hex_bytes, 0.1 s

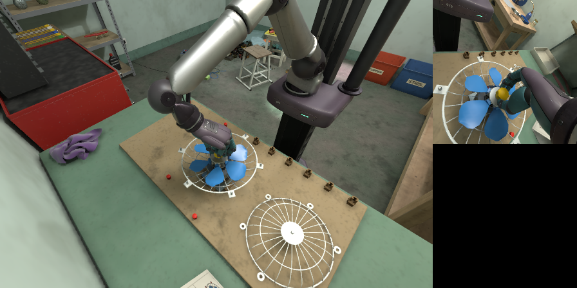R -8 466 375, 1 100 2, 99 -1 -11, 24, tips 14 26 124, 24 65 125, 6 65 125, -10 42 56, -22 41 51. Base. Camera 626, -2 76 65, 100 3 0

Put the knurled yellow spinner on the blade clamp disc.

8038017FB7F07EFA88E8880080080080580C802800800800800800800800800800800800800
